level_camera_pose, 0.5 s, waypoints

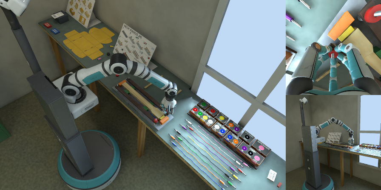R 230 1378 951, 0 100 -1, -49 1 87, 21, tips 0 -20 145, 18 -6 145, 10 14 145, -11 14 145, -18 -6 145. Base. Camera 1446, 3 78 62, 100 -3 0
R558844488500600499451501587021t500500500i500500500m500500500r500500500l500500500 B500500500

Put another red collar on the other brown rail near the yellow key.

R558845488500600500451501587030t500493500i506498500m504505501r496505500l494498500
